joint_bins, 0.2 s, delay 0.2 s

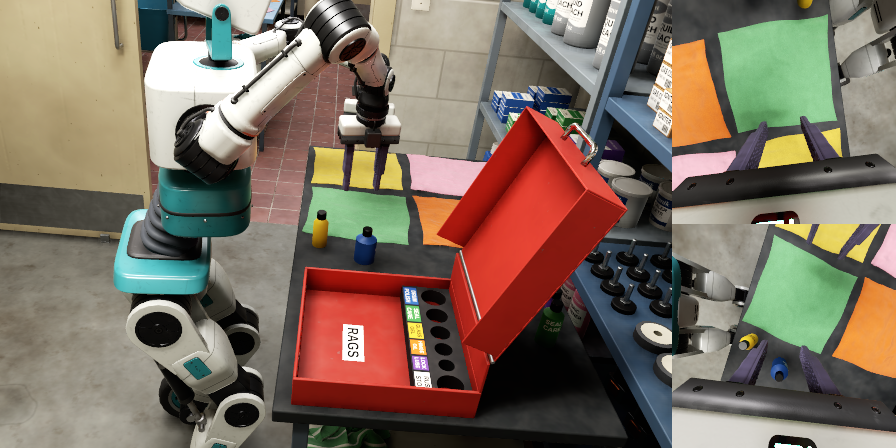R joints 140 9 -132 107 -38 51 -31, 390 -20 152, 1 12 -99, 100 3 1, 60. L joints 98 50 -96 105 -79 84 -49, 443 197 99, -3 -14 -99, -97 23 0, 60. Torso joints 325. Base. Camera 82 -1236 780, 18 84 -51, 98 -16 9

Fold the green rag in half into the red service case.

122 118 122 127 128 114 145 119 127 128 128 128 127 127 128 120 128 128 128 128
